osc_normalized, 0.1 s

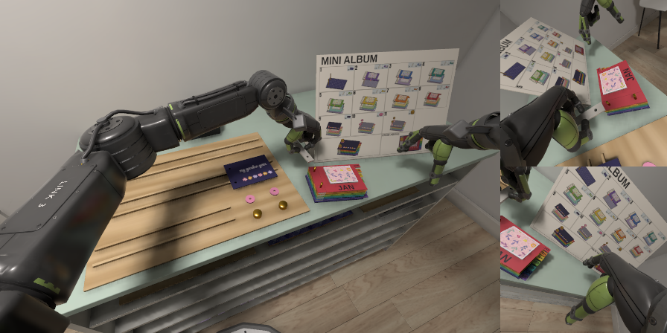R 521 -366 897, 0 0 -100, 98 19 0, 96, tips 15 -12 123, 23 104 125, 6 106 126, -10 40 66, -22 39 59. L 567 -90 872, -1 -3 -100, -49 87 -2, 6, tips 18 -32 107, 18 -60 108, 6 -44 65, -10 -42 58, -22 -41 53. Base. Head 6 46. Camera 103 6 1277, 69 7 -72, 10 -100 0

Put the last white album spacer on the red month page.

[0.000, 0.000, 0.000, 0.000, 0.000, 0.000, -1.00, 0.000, 0.000, 0.000, 0.000, 0.000, 0.000, 0.000, 0.000, 0.000, 0.000, 0.000, 0.000, 0.000, 0.000, 0.000, -0.050, -0.024, -0.001, -0.006, -0.001, -0.096, 1.00, 0.000, 0.000, 0.000, 0.000, 0.000, 0.000, 0.000, 0.000, 0.000, 0.000, 0.000, 0.000, 0.000, 0.000, 0.000, 0.000, 0.000, 0.000, 0.000, 0.000]
